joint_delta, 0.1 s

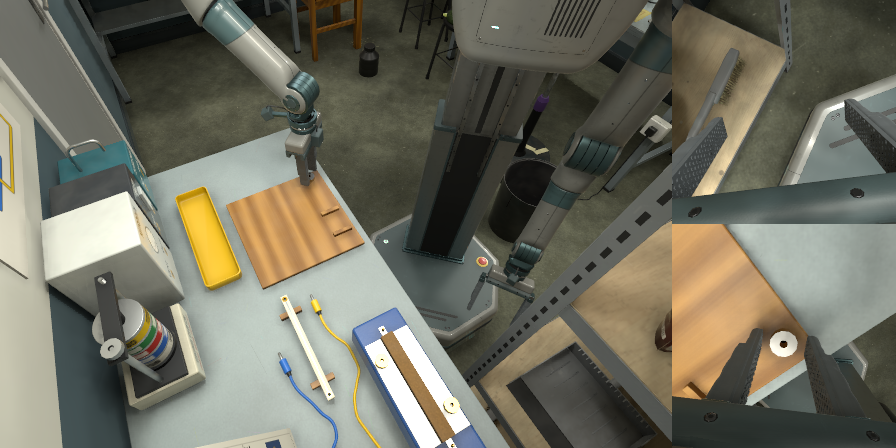R joints 37 84 -112 135 -161 51 -7, 156 -427 883, 0 0 -100, -100 6 0, 46. L joints -9 1 -13 29 -1 8 1, 239 188 460, 46 -12 -88, -22 -97 1, 128. Torso joints 927. Base. Camera 827 -157 1667, -55 -16 -82, -26 97 -2

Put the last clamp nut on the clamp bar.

R494487499492487505510500 L500500500499500501500500 B500500500
